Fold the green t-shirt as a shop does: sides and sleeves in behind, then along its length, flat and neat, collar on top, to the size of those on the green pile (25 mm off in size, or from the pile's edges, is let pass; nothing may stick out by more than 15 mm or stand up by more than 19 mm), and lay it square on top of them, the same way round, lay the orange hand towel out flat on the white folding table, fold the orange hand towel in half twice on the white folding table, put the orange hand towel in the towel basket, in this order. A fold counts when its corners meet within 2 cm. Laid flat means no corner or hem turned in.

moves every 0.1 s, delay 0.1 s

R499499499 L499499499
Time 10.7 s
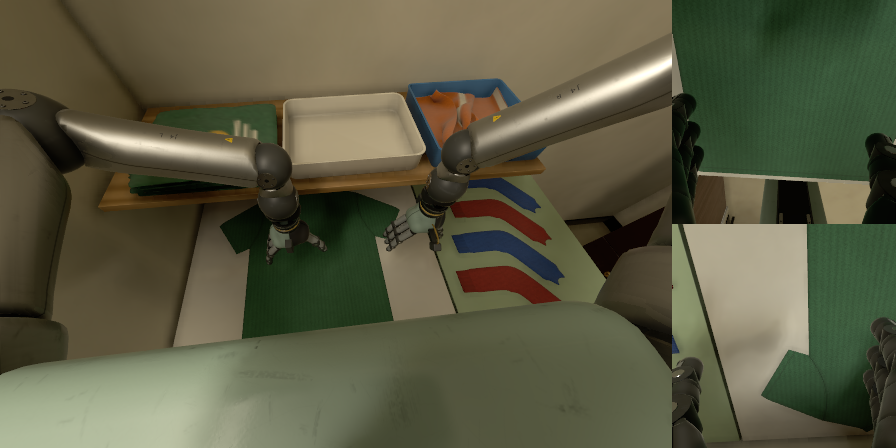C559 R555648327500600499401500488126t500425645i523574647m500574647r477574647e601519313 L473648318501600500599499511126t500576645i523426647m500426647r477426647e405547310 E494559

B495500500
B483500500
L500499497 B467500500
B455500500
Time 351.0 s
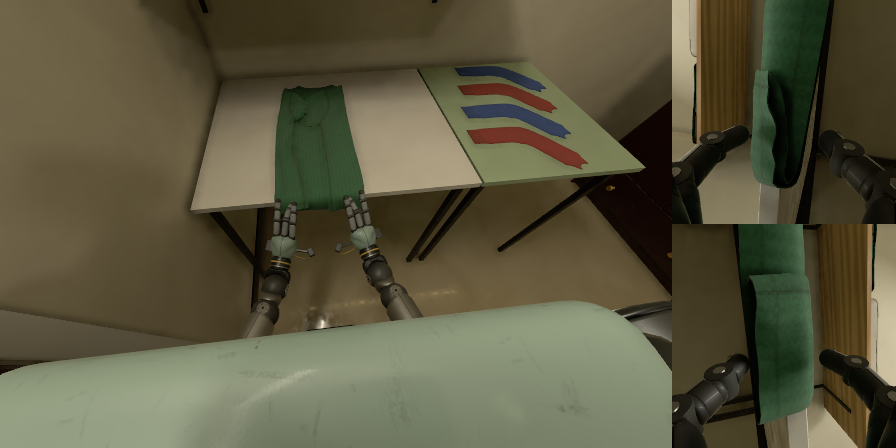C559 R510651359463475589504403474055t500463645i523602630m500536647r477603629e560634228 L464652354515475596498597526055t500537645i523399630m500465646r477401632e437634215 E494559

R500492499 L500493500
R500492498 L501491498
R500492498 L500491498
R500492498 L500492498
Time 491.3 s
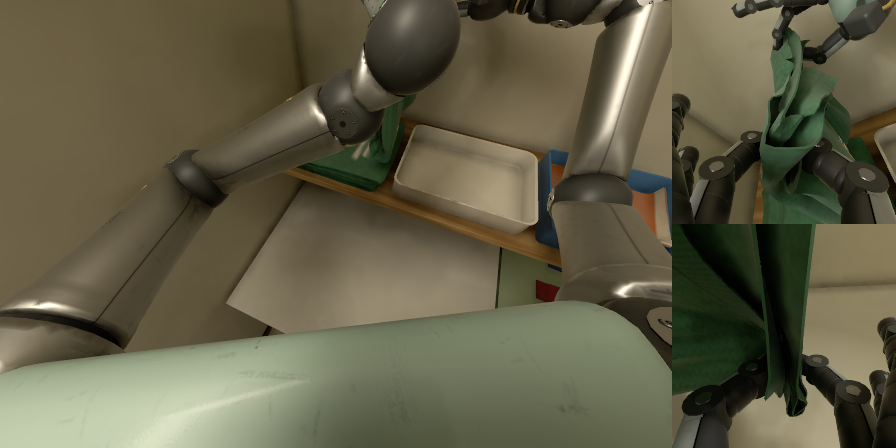C559 R546536407422507562493400503000t500489645i523578645m500508648r477578645e605580308 L528536364521523595571563469001t500512645i523422645m500493648r477422645e442573314 E494559

hold
hold
hold
hold
hold
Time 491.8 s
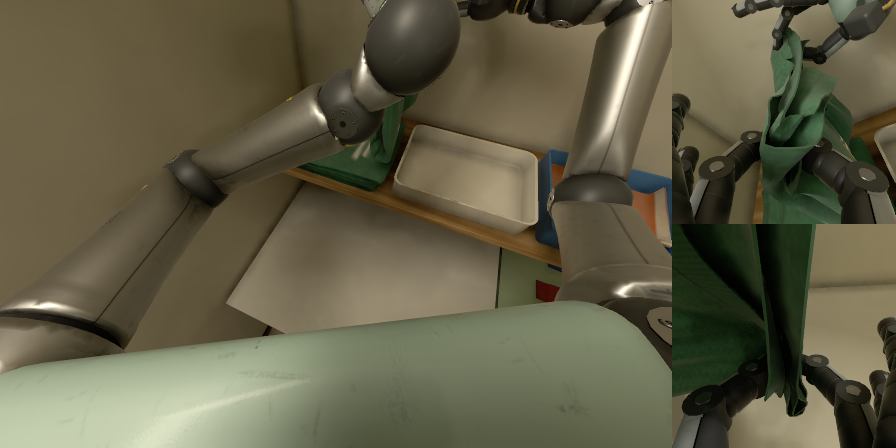C559 R546536407422507562493400503000t500489645i523578645m500508648r477578645e605580308 L528536364521523595571563469001t500512645i523422645m500493648r477422645e442573314 E494559

B496503498
B489508493
B480513488
B472519484
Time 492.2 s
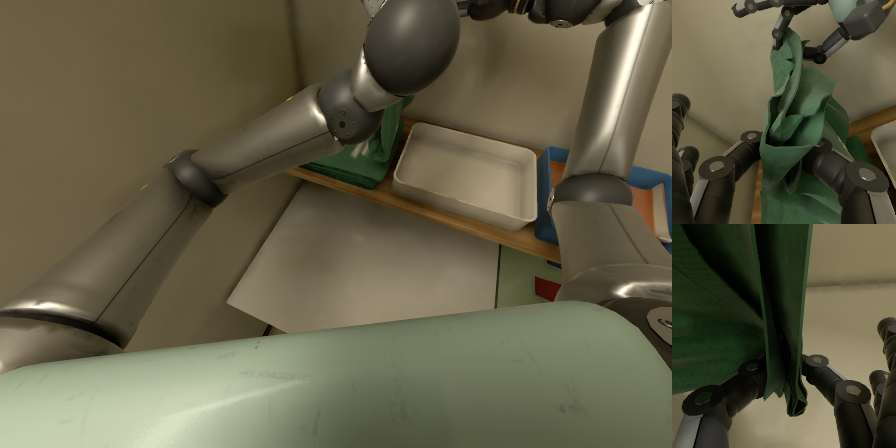C559 R546536406422508562493400504000t500489645i523578645m500508648r477578645e605580308 L527536364521523595571563469001t500512645i523422645m500493648r477422645e441573312 E494559

R497495491 B465525479
B458530475
B453533472
B449537469
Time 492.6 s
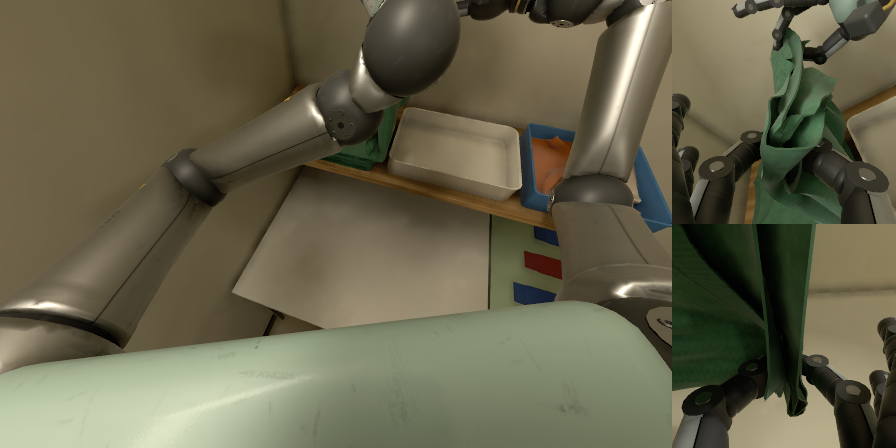C559 R546535406422507562493400503000t500489645i523578645m500508648r477578645e606580312 L527536363521523595571563469001t500512645i523422645m500493648r477422645e441572316 E494559

B448538468
L498499500 B446539467
B446539467
B446539467
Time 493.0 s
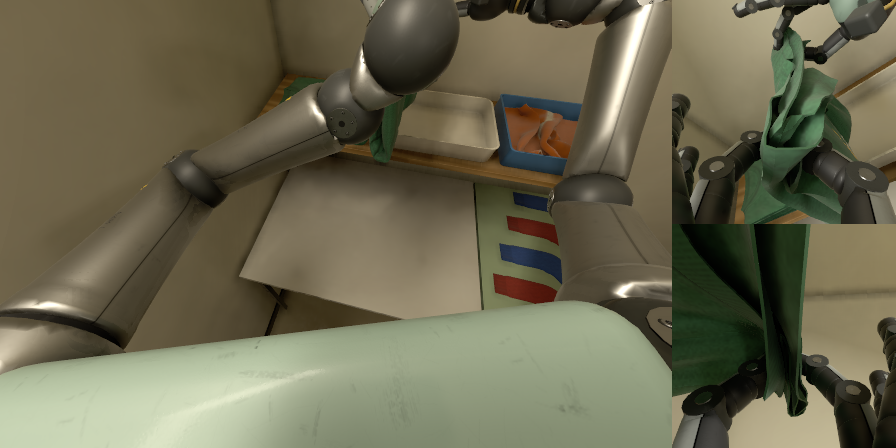C559 R546535407422507562493400503000t500489645i523578645m500508648r477578645e606580313 L527536364521523595571563469001t500513645i523422645m500493648r477422645e442573316 E494559

B448538468
L498499498500500500500 B452535471
B457530475
B463526478
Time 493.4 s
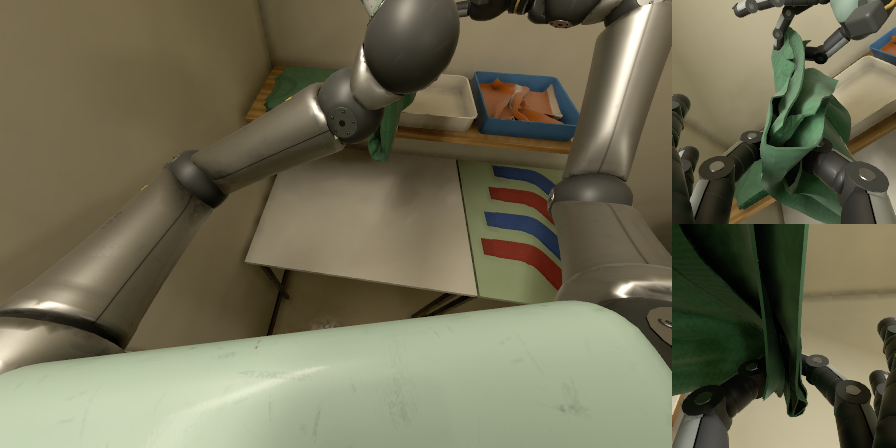C559 R546535407422507562493400503000t500489645i523578645m500508648r477578645e606580313 L527535365521523595571563469001t500513645i523422645m500493648r477422645e442573317 E494559

B470521482
B478515487
B486510491
hold
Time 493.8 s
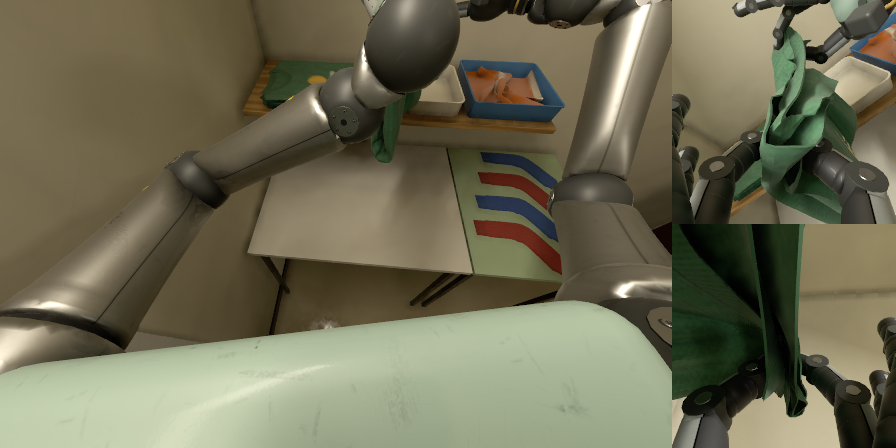C559 R547535408422507562493400503000t500489645i523578645m500508648r477578645e606580311 L528536365521523595571563469001t500513645i523422645m500493648r477422645e443573315 E494559

hold
hold
hold
L498497494
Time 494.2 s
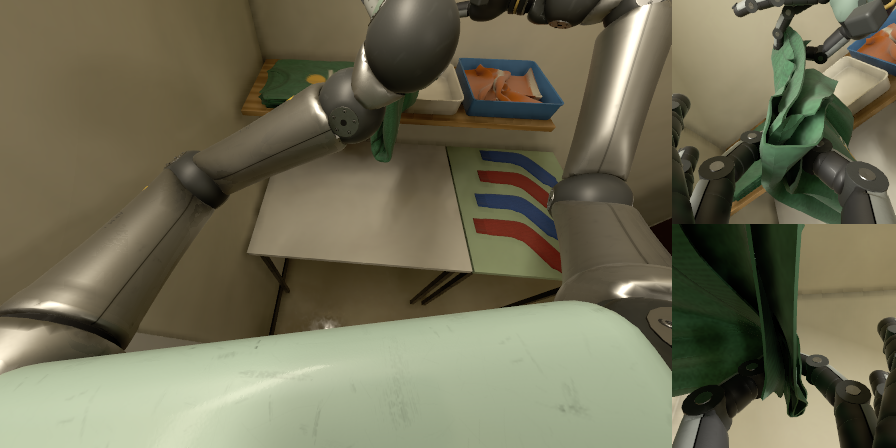C559 R546536407422508562493400504000t500489645i523578645m500508648r477578645e605580308 L527536365521523595571563469001t500513645i523422645m500493648r477422645e442573313 E494559

hold
hold
hold
hold
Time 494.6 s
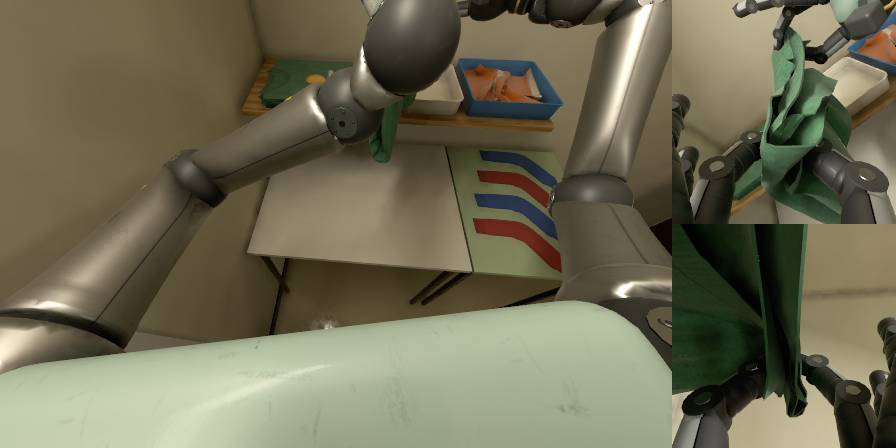C559 R546535407422507562493400503000t500489645i523578645m500508648r477578645e606580309 L527535364521523595571563469001t500513645i523422645m500493648r477422645e442573314 E494559

hold
hold
hold
hold
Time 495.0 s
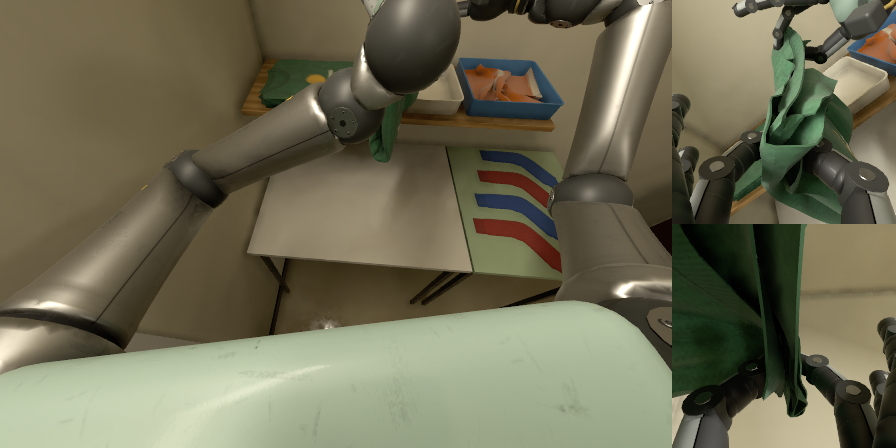C559 R546536407422507562493400503000t500489645i523578645m500508648r477578645e605580308 L527536364521523595571563469001t500513645i523422645m500493648r477422645e442573313 E494559

hold
hold
hold
hold
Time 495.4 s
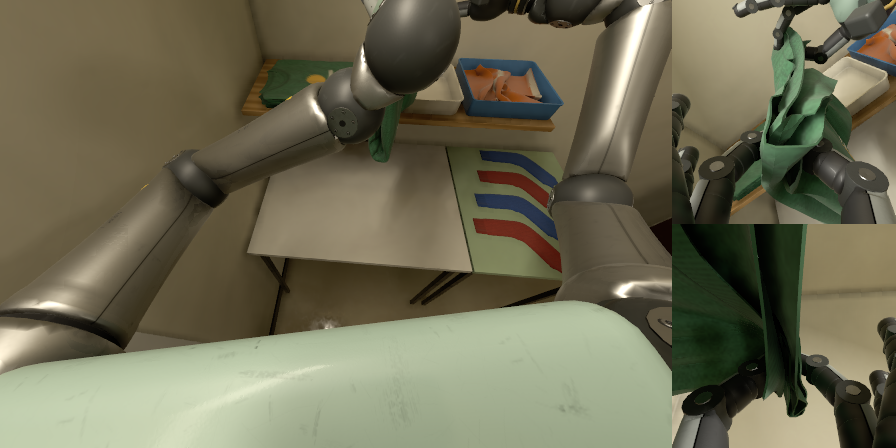C559 R546536407422507562493400503000t500489645i523578645m500508648r477578645e606580308 L527536364521523595571563469001t500513645i523422645m500493648r477422645e442573314 E494559

hold
hold
hold
hold
hold
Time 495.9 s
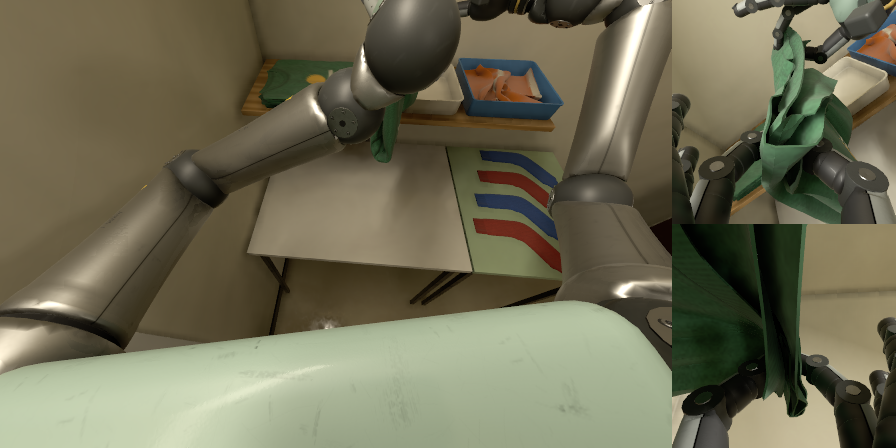C559 R546535407422507562493400503000t500489645i523578645m500508648r477578645e606580308 L527536364521523595571563469001t500513645i523422645m500493648r477422645e442573314 E494559

hold
hold
R502499501500503500500 L495499505503502504500
R506499504501506501500 L492500512505504508500
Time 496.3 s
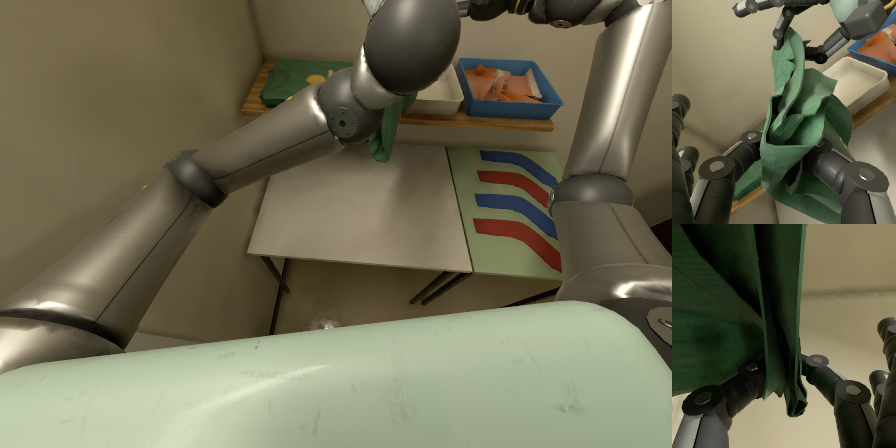C559 R547536407423507564493400503000t500489645i523578645m500508648r477578645e605580308 L527536365522522595570565469001t500513645i523422645m500493648r477422645e441574313 E494559

R507500505501507501500 L490501514506505509500
R506500505501507501500 L491501514507505510500
R506501504501507501500 L492501514507505510500
R505501503501507501500 L492502513506505510500
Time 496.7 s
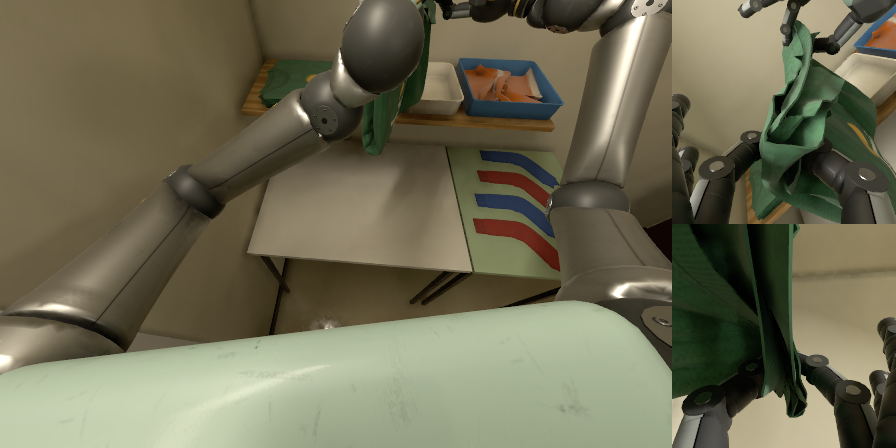C559 R550536410429506570495400503000t500489645i523578645m500508648r477578645e606582307 L524536372525517595559576471001t500513645i523422645m500493648r477422645e438579312 E494559

R504502503501507501500 L492503512507505510500
R503501502501508501500 L492503512507505510500
R503503501501508501500 L491503512507505511500
R502503501501508501500 L491504511507505511500
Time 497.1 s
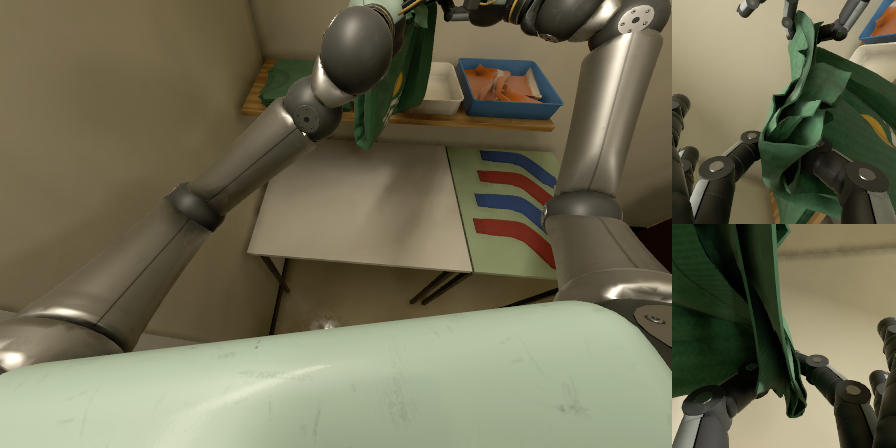C559 R552537412437504578496400502000t500489645i523578645m500508648r477578645e606586305 L521537378529512595544586475001t500513645i523422645m500493648r477422645e435586308 E494559

R501504501501508501500 L492504510508506511500
R500504500501508501500 L493505509508506511500
R499505499501509501500 L493506507508506511500
R498505499501509501500 L493505506508506512500
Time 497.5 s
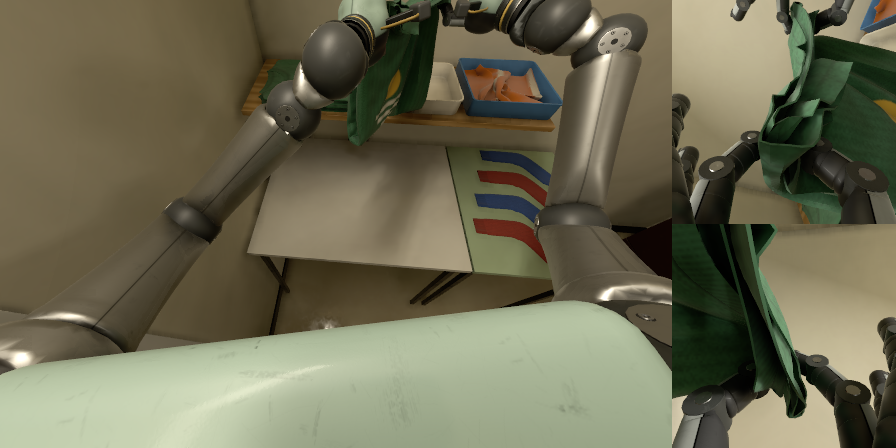C559 R554540413447502585498400501000t500489645i523578645m500508648r477578645e605591302 L518540383535507593527595483001t500512645i523422645m500493648r477422645e432592305 E494559

R497505499501509501500 L493506504508506513500
R496506499501509502500 L493506503507505512500e483500497
R494509498501506501500 L494508500503503507500
R492510497 L493510497498499501500
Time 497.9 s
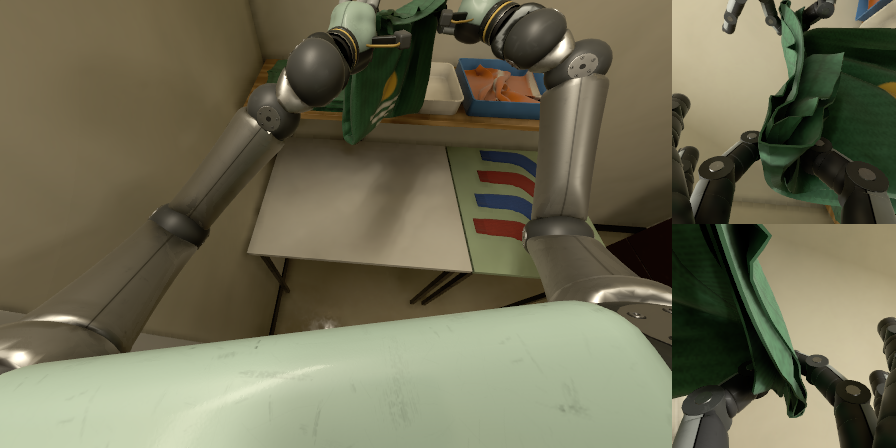C559 R553544414458500591500400500000t500489645i523578645m500508648r477578645e602598299 L516543385542504591508599492001t500512645i523422645m500493648r477422645e425594303 E494559

R489516496501499501500 L491515493493496495500
R485521494501497501500 L489521490489493492500
R481526493500495500500 L486526487488492490500
R477530493500495500500 L484529485487492490500
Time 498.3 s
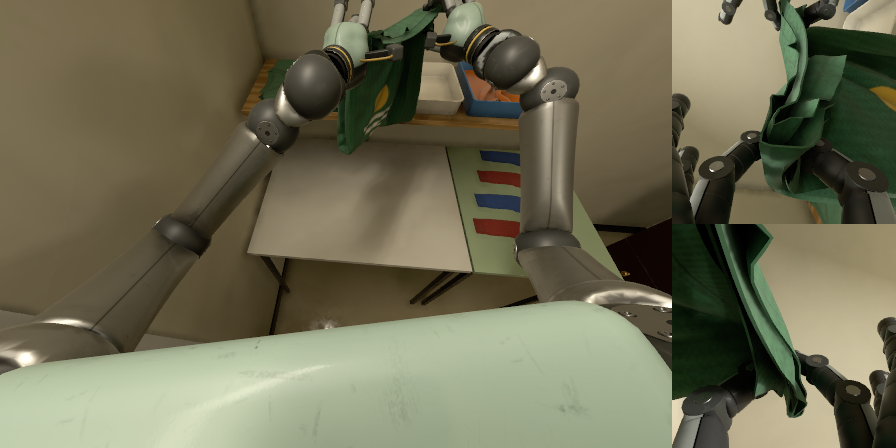C559 R548551413456499590501400499000t500489645i523578645m500508648r477578645e600603296 L512551383536512593517597481001t500512645i523422645m500493648r477422645e425598300 E494559

R474534492500495500500 L482532484487492490500
R474533492500495500500 L482531484487492490500
R477530492500496500500 L484530484487492490500
R480527492501496500500 L487527486487491490500
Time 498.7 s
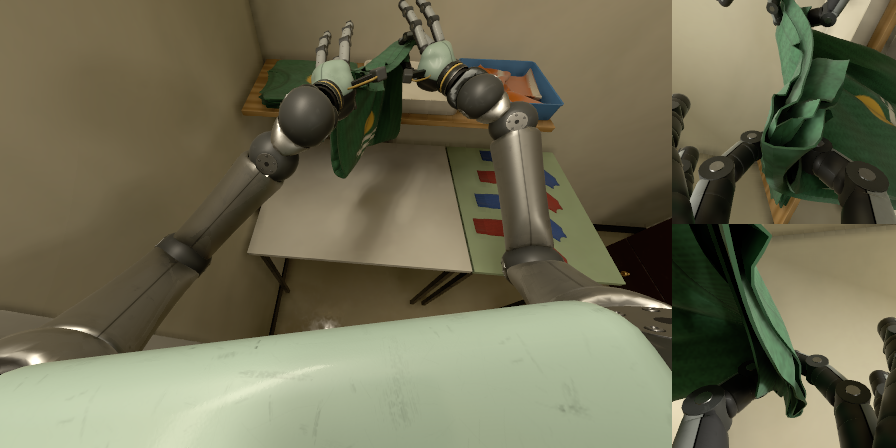C559 R538566410449499586501400500000t500489645i523578645m500508648r477578645e597610291 L505565377528525593535587466001t500512645i523422645m500493648r477422645e424606294 E494559

R485522494501495500500 L490522489487491490500
R490516496500496500500 L493515493489493491500
R494511497500503500500 L496510496496500496500
R497505498500510500500 L497506499504507502500
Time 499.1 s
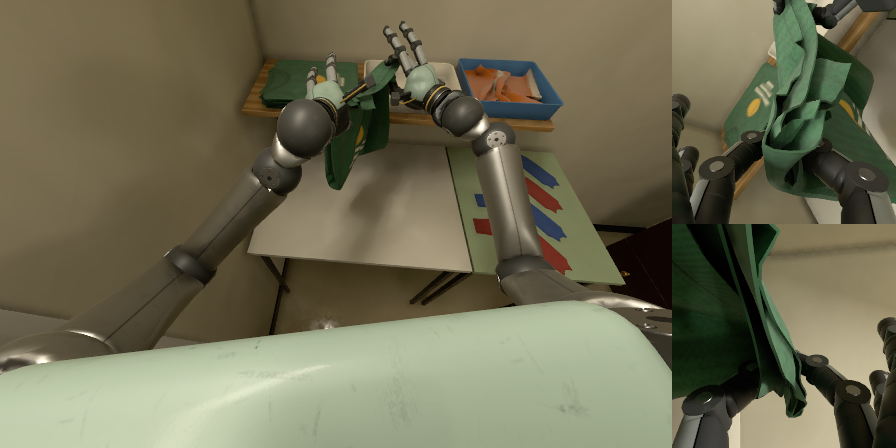C559 R532575408447499585501400499000t500489645i523578645m500508648r477578645e593615286 L501575373524537590549575456001t500512645i523422645m500493648r477422645e427612288 E494559

R498503498500513500500 L496504501509510504500
R500501497500514500500 L495503504511512505500e512524471
R501502498500515500500 L495503506511512505500e514520474
R503503500500515500500 L495504509511512505500
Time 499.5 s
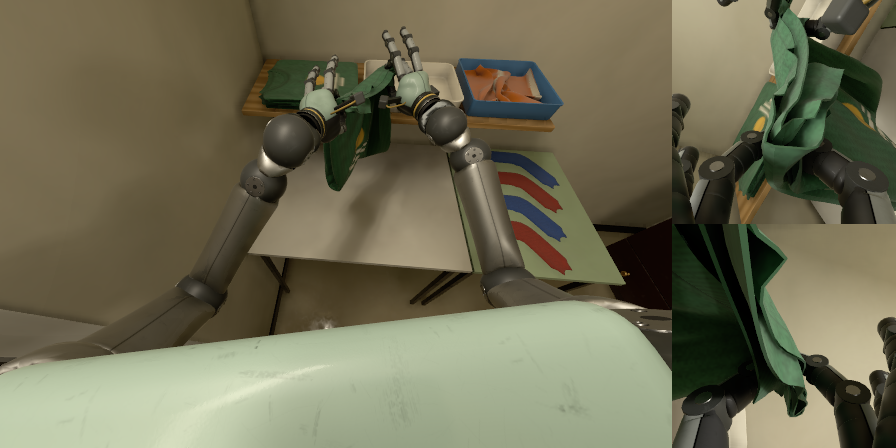C559 R533576408462499593501400499000t500489645i523578645m500508648r477578645e588620283 L500576375535527590538583460001t500512645i523422645m500493648r477422645e430620279 E494559

R504502500500514500500 L495504511510512505500
R505502499500514500500 L494504513510511505500
R506501498500514500500 L494503515510511504500
R505501498500514500500 L493502517509511504500
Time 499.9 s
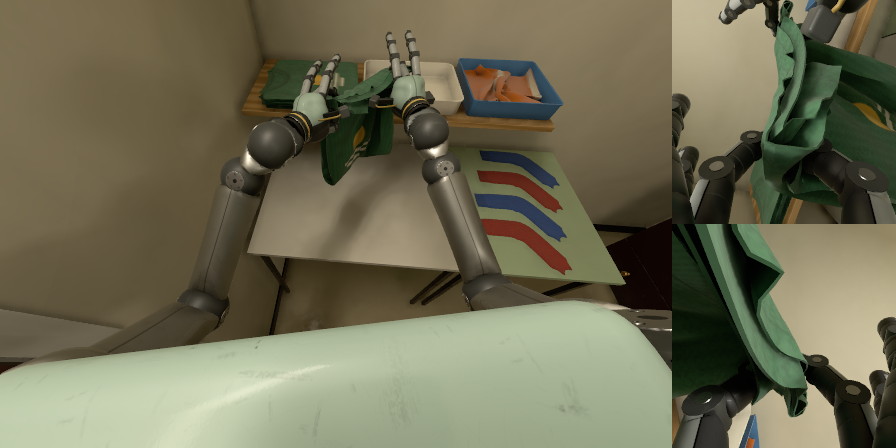C559 R535578409482499598500400499000t500489645i523578645m500508648r477578645e580624281 L499578381548517586525591468001t500512645i523422645m500493648r477422645e431624274 E494559

R506500498500513500500 L494501519509511504500
R506500498500513500500 L494501520509511504500
R507500498500513500500 L496501522509510504500
R506500498500512500500 L496500524509510504500
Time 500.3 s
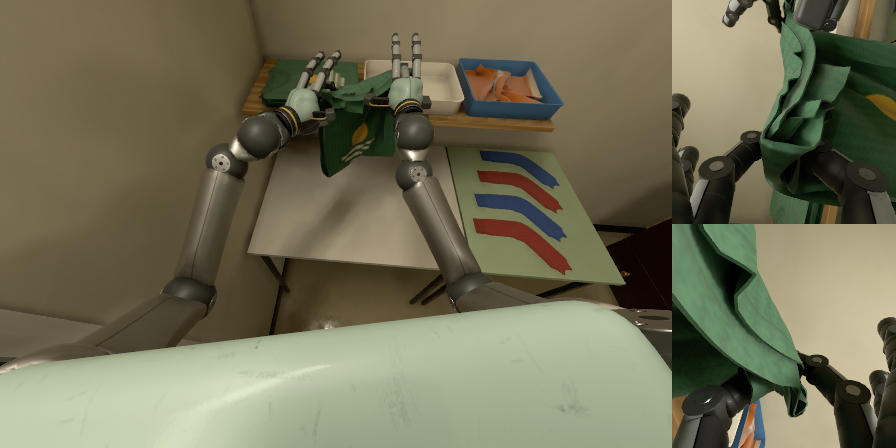C559 R539579408501500600500400500000t500489645i523578645m500508648r477578645e572625282 L497579390560509579515596478001t500512645i523422645m500493648r477422645e425620278 E494559

R506500498500512500500 L498500524508509504500
R506500498500512500500 L499500524508509504500
R505499498500511500500 L500500525508509504500
R504498498500511500500 L501499526508509504500
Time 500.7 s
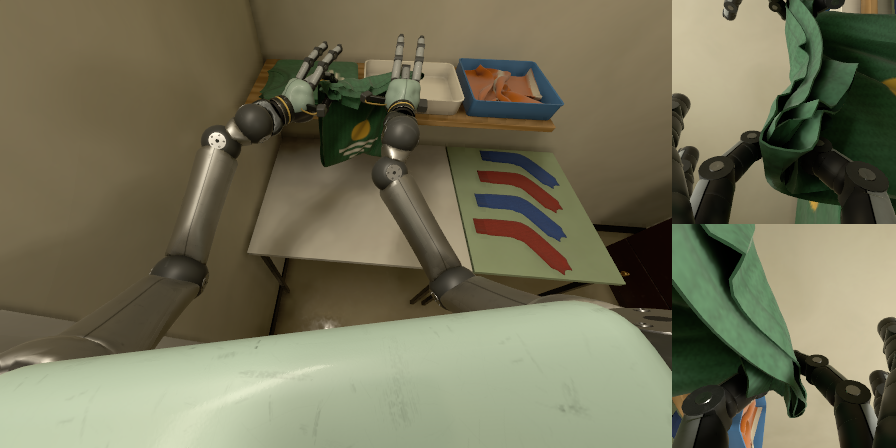C559 R542579408518500598500400500000t500489645i523578645m500508648r477578645e563625285 L497579401570504571506599489001t500512645i523422645m500493648r477422645e422613286 E494559

R504499499500512500500 L502499527508509504500
R503498500500511500500 L503499525508508504500
R501499500 L502499514505505502500
R501499499500502500500 L501499503
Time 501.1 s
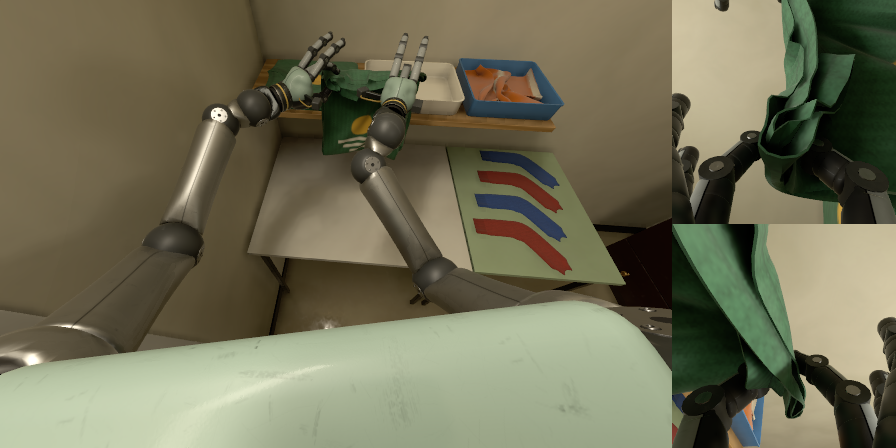C559 R544579408533500594500400500000t500489645i523578645m500508648r477578645e554623288 L498580412578500562500600500001t500512645i523422645m500493648r477422645e422602296 E494559

hold
hold
hold
hold
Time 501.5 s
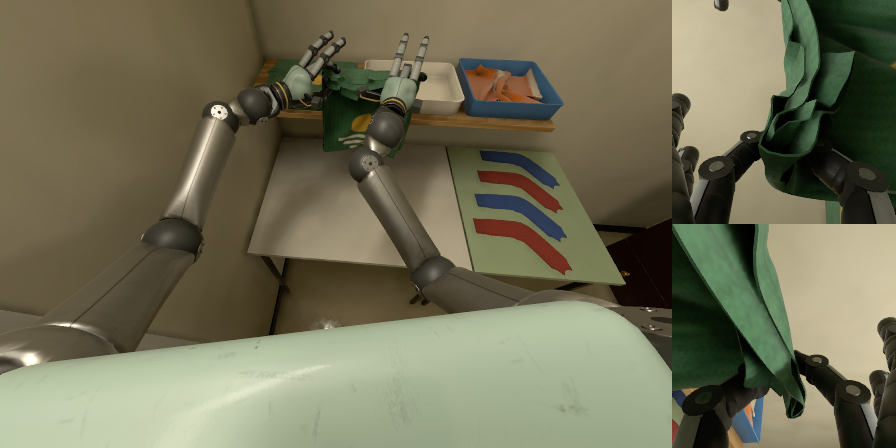C559 R544579408534500594500400500000t500489645i523578645m500508648r477578645e553622289 L498579413579500562500600500001t500512645i523422645m500493648r477422645e422600298 E494559

R500499500
R501499500 L501499499
R501499499
hold
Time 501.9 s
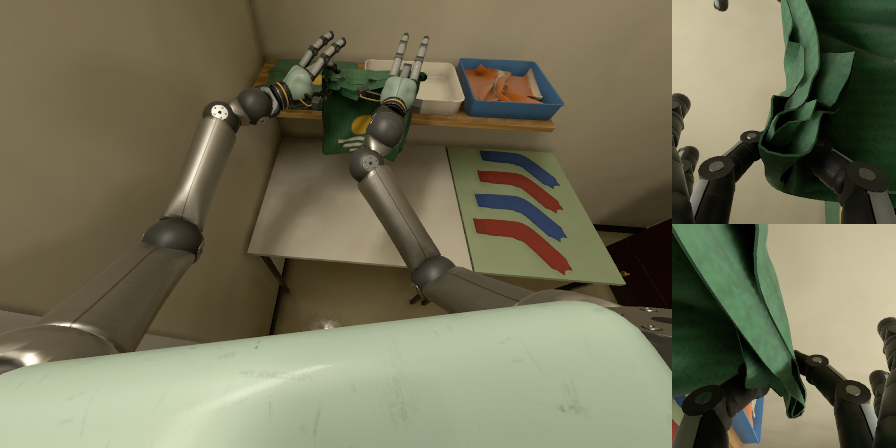C559 R545579409534500594500400500000t500489645i523578645m500508648r477578645e553622289 L498580413579500562500600500001t500512645i523422645m500493648r477422645e422600298 E494559

hold
hold
R500499499
hold
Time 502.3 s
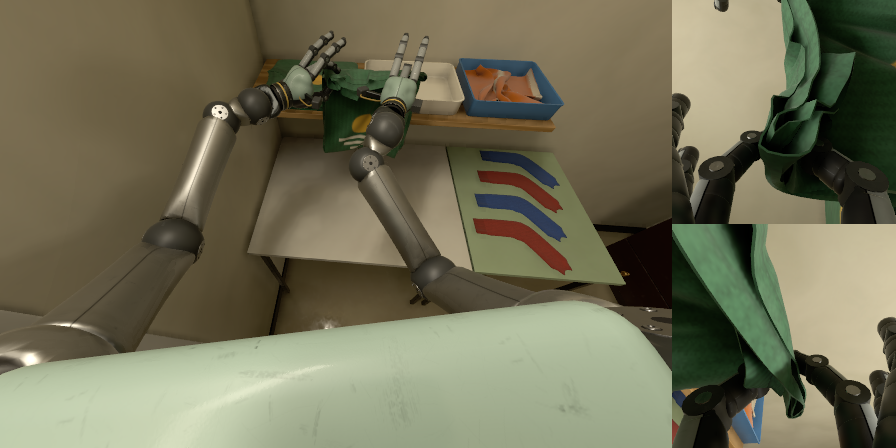C559 R545580409534500594500400500000t500489645i523578645m500508648r477578645e553622289 L498580413579500562500600500001t500512645i523422645m500493648r477422645e422600298 E494559

hold
hold
hold
hold
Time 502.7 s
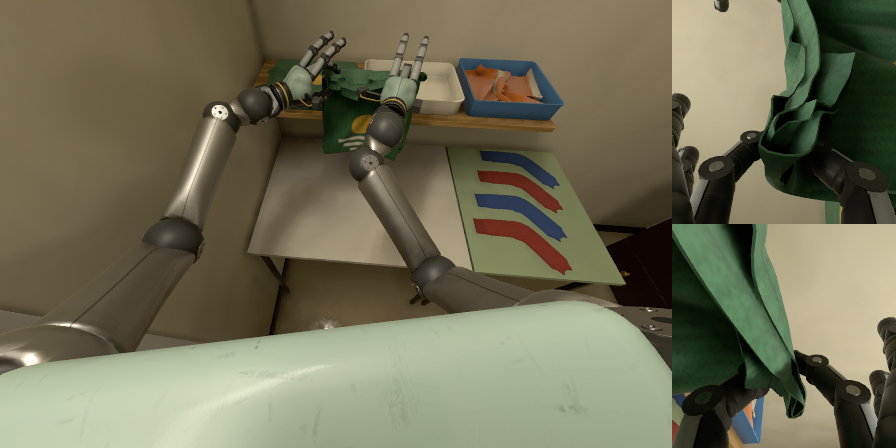C559 R545579409534500594500400500000t500489645i523578645m500508648r477578645e553622289 L498580413579500562500600500001t500512645i523422645m500493648r477422645e422600298 E494559

hold
hold
hold
hold
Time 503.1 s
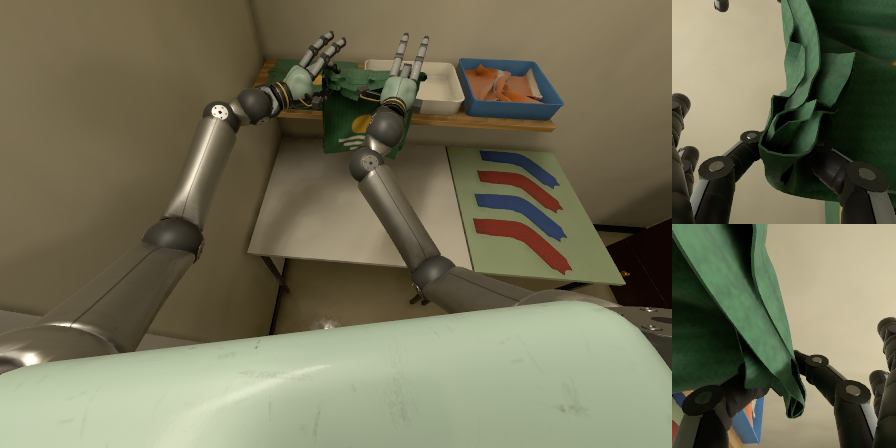C559 R545579409534500594500400500000t500489645i523578645m500508648r477578645e553622289 L498580413579500562500600500001t500512645i523422645m500493648r477422645e422600298 E494559

hold
hold
R500499498
R500502498e500502502 L500502499e501501502
R500506498e499506502 L500506499e501505502
